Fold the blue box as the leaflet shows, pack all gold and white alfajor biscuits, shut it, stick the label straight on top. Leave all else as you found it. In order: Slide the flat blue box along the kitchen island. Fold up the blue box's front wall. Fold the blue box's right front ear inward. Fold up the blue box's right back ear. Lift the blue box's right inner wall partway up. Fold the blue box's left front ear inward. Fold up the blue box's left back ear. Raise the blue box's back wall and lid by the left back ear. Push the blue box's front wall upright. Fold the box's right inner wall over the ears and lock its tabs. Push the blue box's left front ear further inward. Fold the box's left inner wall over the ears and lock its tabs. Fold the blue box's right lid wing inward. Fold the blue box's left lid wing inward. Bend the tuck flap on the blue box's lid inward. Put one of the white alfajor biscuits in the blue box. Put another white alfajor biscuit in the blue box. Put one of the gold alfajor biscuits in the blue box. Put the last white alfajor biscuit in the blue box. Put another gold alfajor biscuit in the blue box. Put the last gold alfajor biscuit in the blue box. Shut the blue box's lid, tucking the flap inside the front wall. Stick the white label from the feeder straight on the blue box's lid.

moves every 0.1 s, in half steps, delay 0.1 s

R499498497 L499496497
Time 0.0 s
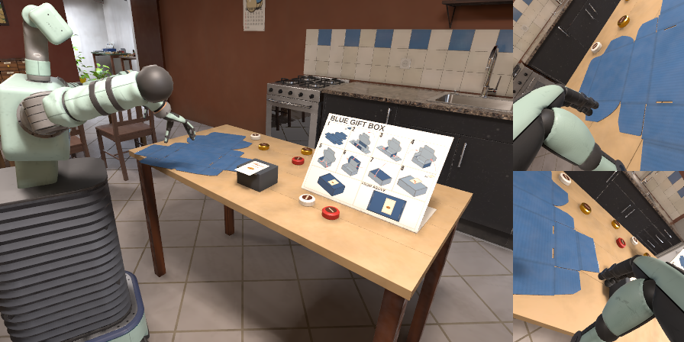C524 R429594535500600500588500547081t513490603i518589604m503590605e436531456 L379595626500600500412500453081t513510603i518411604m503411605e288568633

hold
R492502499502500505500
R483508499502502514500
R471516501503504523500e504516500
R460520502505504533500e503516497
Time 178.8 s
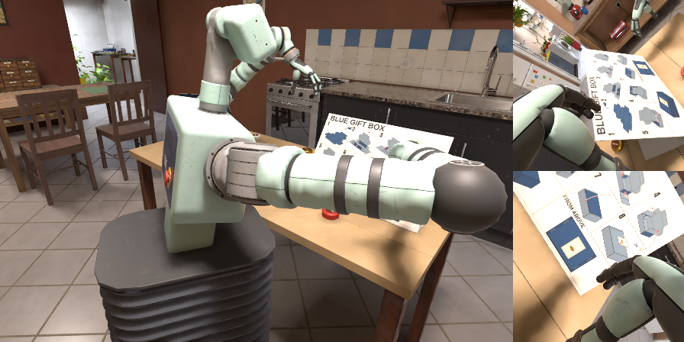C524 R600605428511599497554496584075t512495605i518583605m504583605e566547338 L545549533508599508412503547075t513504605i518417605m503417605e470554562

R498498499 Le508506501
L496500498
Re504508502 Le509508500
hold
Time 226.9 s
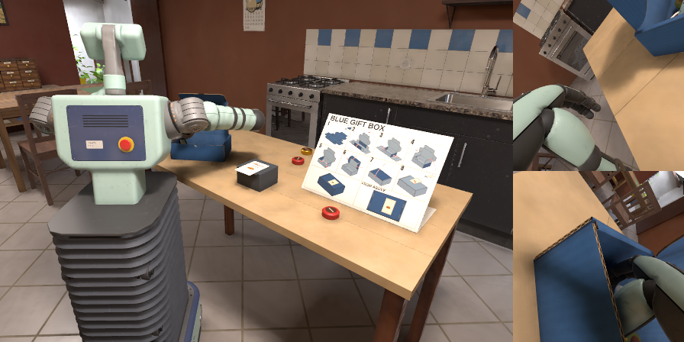C524 R419631599513598512448496585073t513496604i518582605m504582605e500583564 L360606620494599509440504420075t513504604i518417605m503417605e285589569

R507430499
R525406498499494502500
R550410496498486504500
R574428491499484502500
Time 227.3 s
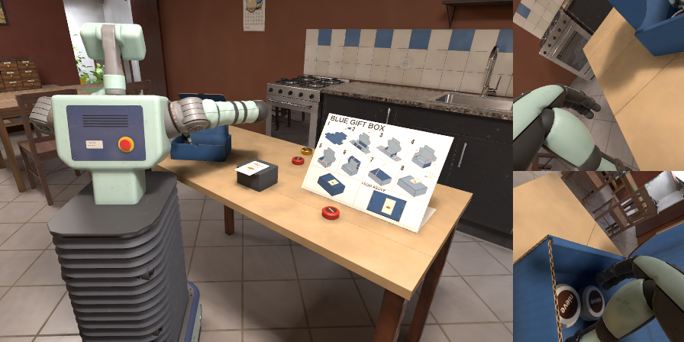C524 R424617599511599512445496583073t513496605i518582605m504582605e504573563 L360606620494599509440504420075t513504604i518417605m503417605e285589569

R590452485501488498500
R598472482505492493500
R603486480506494492500
R604494478507496490500
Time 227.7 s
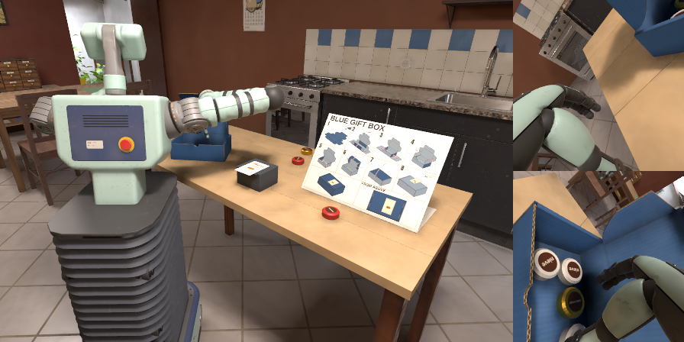C524 R444608596513598516438496578073t513496605i518582605m504582605e517556541 L360606620494599509440504420075t513504604i518417605m503417605e285589569

R602496477507496488500
R602496477507498490500
R602496477506498492500
R601498483505500493500
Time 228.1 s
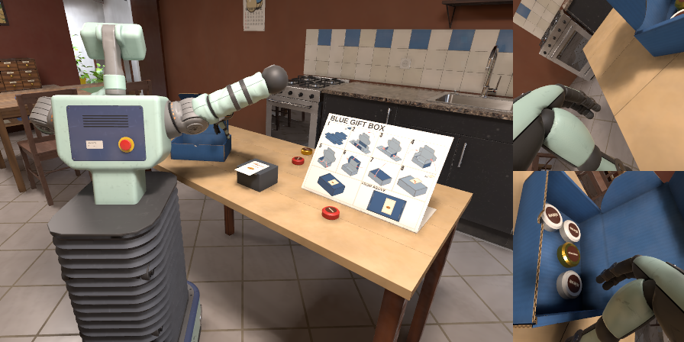C524 R467607592519596522435496576073t513496605i518582605m504582605e516536516 L360606620494599509440504420075t513504604i518417605m503417605e285589569

R603500490502506496500
R605500500497512501500
R607500510496516505500
R606502516497518507500
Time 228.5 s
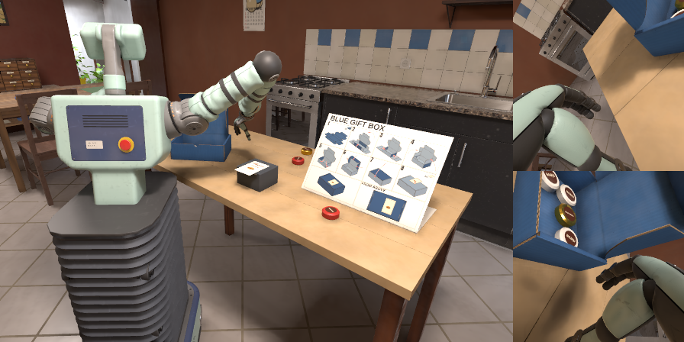C524 R491608591521596520440496580073t513496605i518582605m504582605e510525506 L360606620494599509440504420075t513504604i518417605m503417605e285589569

R603502515494520508500
R603504515494520508500
R602504516495522507500
R599506518496522505500
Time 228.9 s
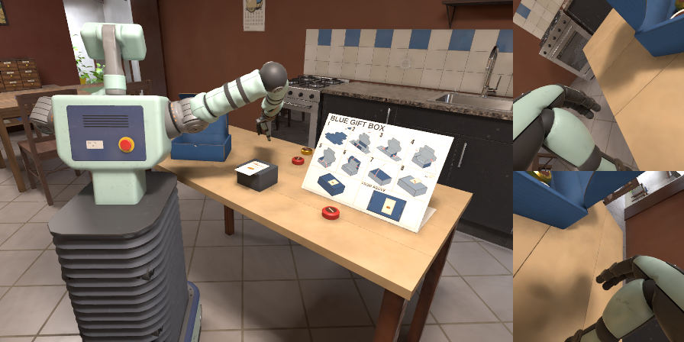C524 R514610595517598514454495589073t513496605i518582605m504582605e514533505 L360606620494599509440504420075t513504604i518417605m503417605e285589569

R600510520497522503500
R600512522499524502500
R599512524500526500500
R598512526498526499500
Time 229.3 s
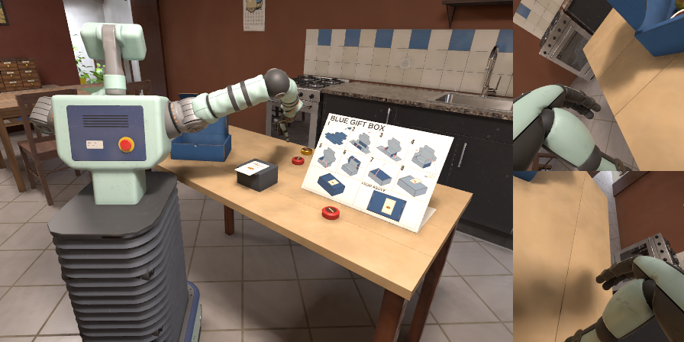C524 R537613600515598509471496596073t513496605i518582605m504582605e517538511 L360606620494599509440504420075t513504604i518417605m503417605e285589569

R595514527498526499500
R595516527501526498500
R597518527502526496500
R572512521499520497500
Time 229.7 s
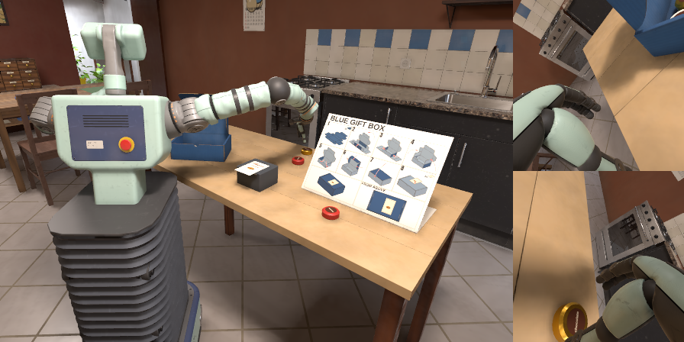C524 R560616607516599505490496599073t513496605i518582605m504582605e519546523 L360606620494599509440504420075t513504604i518417605m503417605e285589569

R529504508499510497500
R504498502
hold
hold
